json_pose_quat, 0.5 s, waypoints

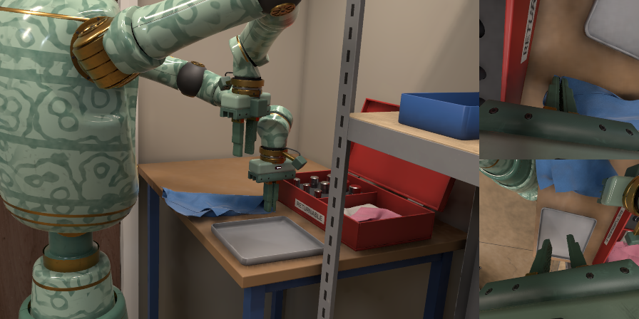R 342 -186 191, -1 0 -100, 91 42 -1, 28. L 469 -86 14, 0 0 -100, -99 -12 0, 3. Base. Camera -117 -1176 449, 40 88 -25, 91 -40 5
{"right": {"position": [0.342, -0.186, 0.191], "rotation": [0.003, -0.539, -0.842, 0.003], "gripper": 0.028}, "left": {"position": [0.469, -0.086, 0.014], "rotation": [0.000, 0.748, -0.664, 0.000], "gripper": 0.003}, "base": [0.000, 0.000, 0.000]}

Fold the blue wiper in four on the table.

{"right": {"position": [0.343, -0.187, 0.191], "rotation": [0.006, -0.545, -0.839, -0.001]}, "left": {"position": [0.466, -0.081, 0.046], "rotation": [-0.001, 0.749, -0.662, 0.000], "gripper": 0.005}}
